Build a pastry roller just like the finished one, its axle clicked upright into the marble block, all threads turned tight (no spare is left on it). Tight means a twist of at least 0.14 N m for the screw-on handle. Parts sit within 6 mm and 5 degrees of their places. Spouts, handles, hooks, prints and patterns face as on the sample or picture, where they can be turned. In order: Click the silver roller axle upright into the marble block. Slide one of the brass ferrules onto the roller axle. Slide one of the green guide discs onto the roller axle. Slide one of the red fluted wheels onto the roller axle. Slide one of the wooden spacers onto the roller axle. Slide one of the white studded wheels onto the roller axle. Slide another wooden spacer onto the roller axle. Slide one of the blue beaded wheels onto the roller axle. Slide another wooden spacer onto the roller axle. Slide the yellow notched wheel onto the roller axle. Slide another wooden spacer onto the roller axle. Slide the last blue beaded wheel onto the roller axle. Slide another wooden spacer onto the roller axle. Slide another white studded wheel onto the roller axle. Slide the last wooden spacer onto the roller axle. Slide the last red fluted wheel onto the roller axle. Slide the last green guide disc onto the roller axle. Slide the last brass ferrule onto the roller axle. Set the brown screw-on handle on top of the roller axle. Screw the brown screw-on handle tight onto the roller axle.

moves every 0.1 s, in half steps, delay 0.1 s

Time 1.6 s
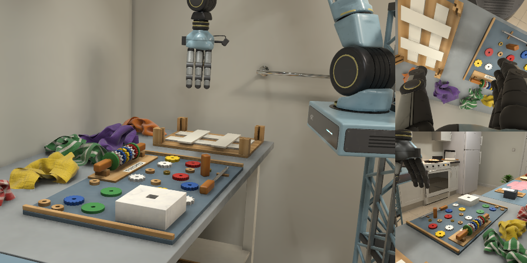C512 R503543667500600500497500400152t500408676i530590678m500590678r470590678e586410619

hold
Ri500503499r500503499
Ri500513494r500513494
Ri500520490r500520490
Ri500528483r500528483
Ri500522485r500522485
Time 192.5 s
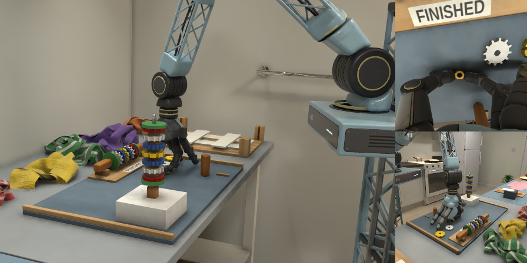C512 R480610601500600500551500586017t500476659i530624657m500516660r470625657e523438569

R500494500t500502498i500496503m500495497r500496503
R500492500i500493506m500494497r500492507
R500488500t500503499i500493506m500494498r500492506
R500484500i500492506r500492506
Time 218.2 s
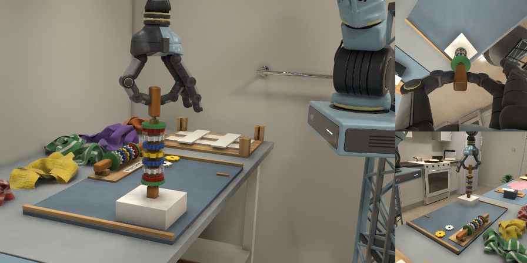C512 R476542517500600500595500531018t500477657i530595676m500518660r470595676e575413524

hold
hold
R500498502500500500500t500507497r500499500
R500500500500504500500t500503499m500494497
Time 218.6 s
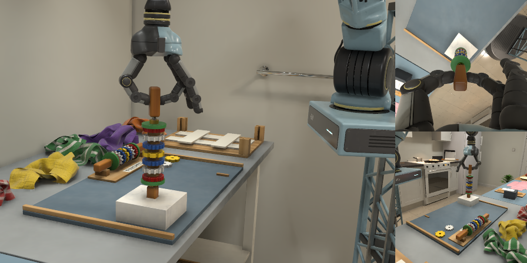C512 R476542517500600500597500526018t500477657i530595676m500518660r470595676e575414524

Rt500499500m500499500r500501500
Rm500501500r500501500
R500500502500494500500
R500500500500486500500t500499500m500501500
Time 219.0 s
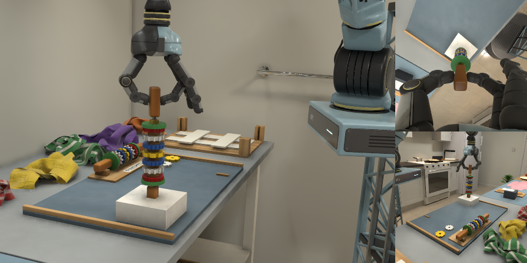C512 R476542517500600500597500525021t500475658i530595676m500520660r470596676e576414523

R500500500500466500500t500498500m500501500
R498500502500442500500t500494500i500505497m500506499r500505497
R500500502500424500500t500492500i500516491m500510499r500516491
R500500502500414500500t500494500i500517491r500520487
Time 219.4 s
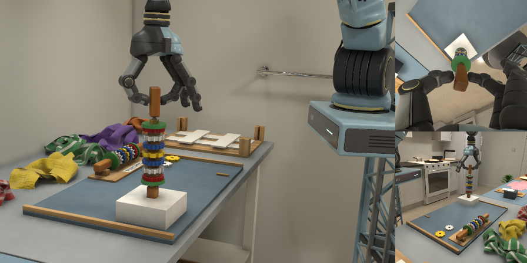C512 R476542517500600500584500554028t500472658i530597675m500523660r470598675e575413526

R500500502500410500500t500498500i500521487m500504500r500518488
R498500502500408500500i500515489r500514489
R498500500500408500500i500510492r500509493
R500498500500410500500i500504496r500506495
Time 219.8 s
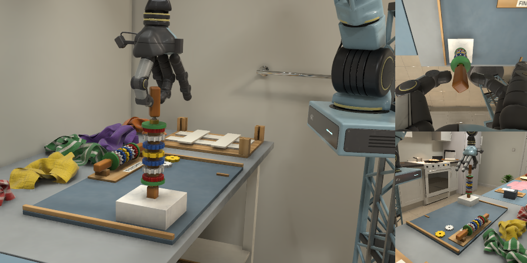C512 R476542517500600500531500595038t500469657i530620661m500529660r470620661e573411533

R500500500500412498500i500505496
R498500500500412498500r500502498
R498500500500412500500i500504496
R500500500500412500500
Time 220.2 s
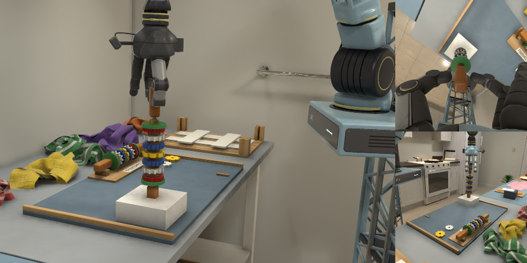C512 R475542517500600500466500594037t500469658i530624658m500529660r470624657e570410538

R500498500500412500500i500501499
R500500500498414500500
R500500500498414498500
R500500500500412498500
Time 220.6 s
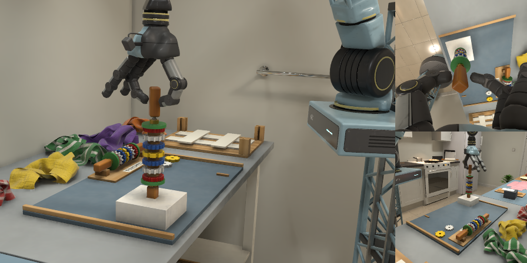C512 R476542517500600500415500553037t500469658i530625656m500529660r470624657e569409543

R500500498500412500500
R502500500500412500500e498500512
R500498502500412500500
R500500498500412500500
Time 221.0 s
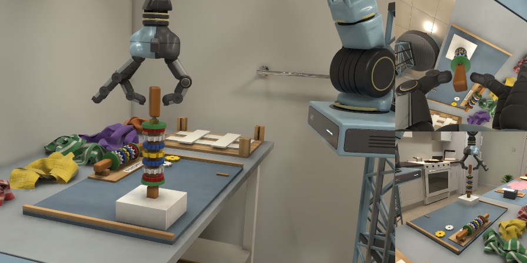C512 R476542517500600500401500489037t500469658i530625656m500529660r470624657e567409547

R500500500500412500500
R500500500500412500500
R500500500500414500500
R500500500500414500500
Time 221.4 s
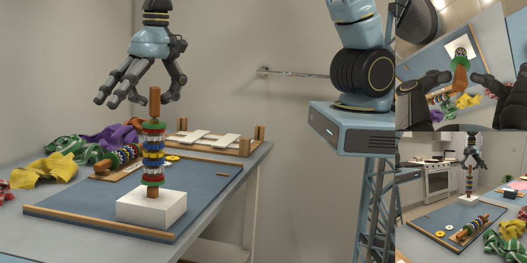C512 R475542516500600500428500430037t500469658i530625656m500529660r470624657e566409551

R502500500500412498500
R502500500500412498500
R500500500500414500500
R502500500500422500500
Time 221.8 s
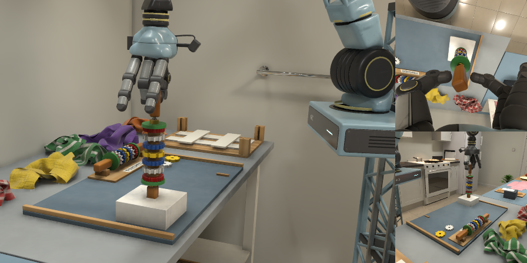C512 R476542516500600500486500401037t500469658i530625656m500529660r470624657e564409555

R502500500500440500500
R500500500500468500500
hold
hold
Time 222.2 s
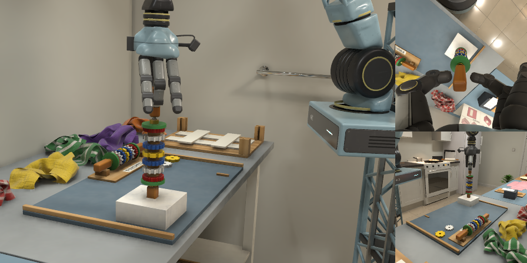C512 R476542516500600500522500403037t500469658i530625657m500529660r470624657e563409558

hold
R500500502500496500500t500502500m500498500
R500500502500492500500t500505500m500496500
R500498502500494500500m500496500
R500498500500496500500t500504500m500496500
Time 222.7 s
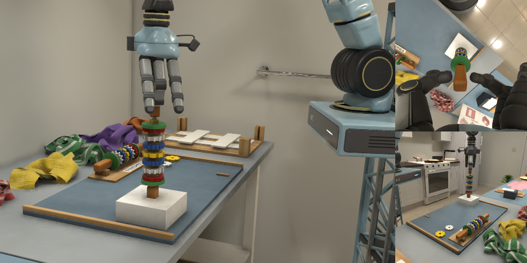C512 R476542516500600500525500403034t500470658i530625657m500528660r470624657e563409558

Rt500503500m500496500
R500500500m500496500
Rt500503500m500496500
Rt500503500m500496501
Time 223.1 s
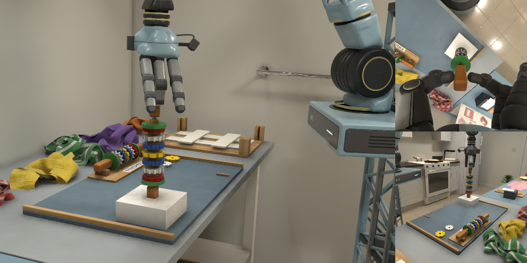C512 R476541516500600500527500404025t500474658i530625657m500523660r470624657e563409558

R500500500500506500500t500504500m500496501
R498500500500514500500t500499500m500500501
R498500500500536500500t500502498i500497502m500495497r500499502
R500500502500558500500t500505497i500493506m500490494r500496504
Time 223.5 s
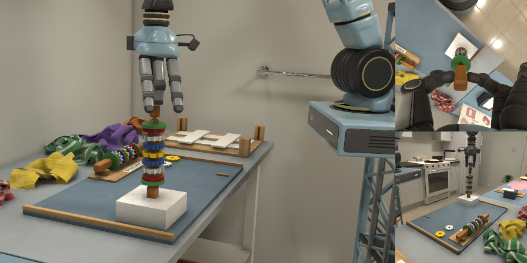C512 R476541516500600500522500402021t500476658i530625657m500520661r470624657e563409558

R500500500500574500500t500508496i500493506m500486492r500493506
R500498500500584500500i500492506r500493506
R500498502500588500500t500509496i500492506m500486493r500492506
R500498502500588500500i500492506r500492506e511498476
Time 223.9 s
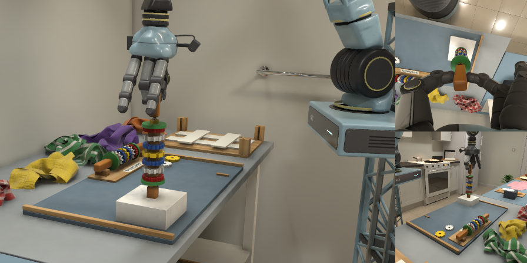C512 R475542516500600500471500404019t500476657i530618663m500519659r470619662e564409555

R500498500500588500500i500492505r500492506
R500498500500588502500i500492505r500492505
R498498502500588502500i500492505r500492505
R498498500500588500500i500492505r500492505
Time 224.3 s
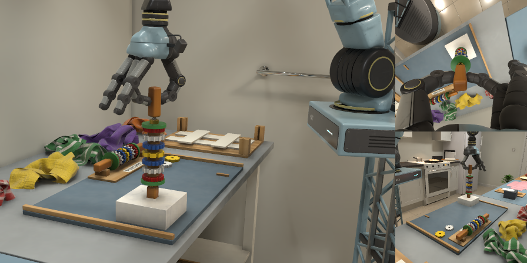C512 R475542517500600500418500443018t500477657i530607670m500519659r470610669e566409550

R498498500500588500500i500492504r500492505
R500498500500588500500
R500498500500588500500i500496502r500497501
R498498500500588500500i500496502r500499500
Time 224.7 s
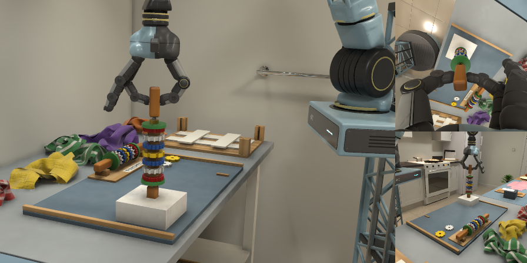C512 R475542517500600500400500506018t500477657i530598675m500519660r470600674e568409546

R498498500500588500500
R498498500500588500500r500497501
R498498500500590500500
R498498500502590500500
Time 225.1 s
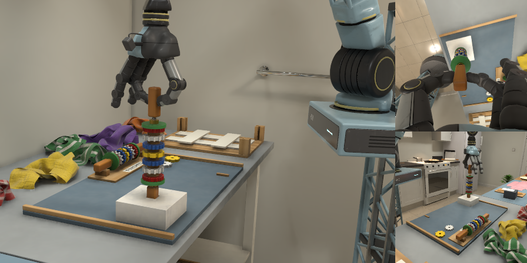C512 R476542517500600500425501566018t500477657i530595676m500518660r470598675e569410543

R498498500502588500500r500498501
R498498500500588502500e510504472
R498498500500588502500
R498498500500588500500
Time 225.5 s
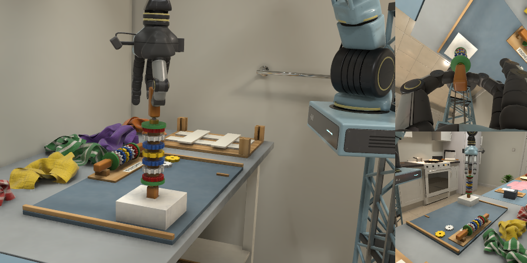C512 R476542517500600500482500598018t500477657i530595677m500518660r470595676e571410538

R498498500500590500500
R498498502500592500500
R498498500500592500500
R498498500500592500500
